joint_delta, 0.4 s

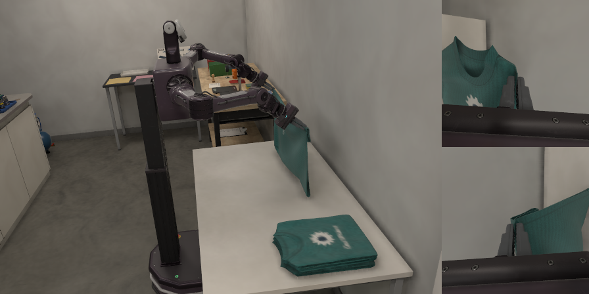R joints 101 77 -104 112 -39 -26 23, 616 -342 391, 79 0 -61, -61 0 -79, 3. L joints 114 69 -119 114 -40 -29 34, 617 291 393, 79 0 -61, 61 0 79, 3. Torso joints 878. Base. Camera 131 -1911 1048, 6 91 -41, 99 -10 -7

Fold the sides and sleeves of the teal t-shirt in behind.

R463548482552550472472497 L470544482553536457471497
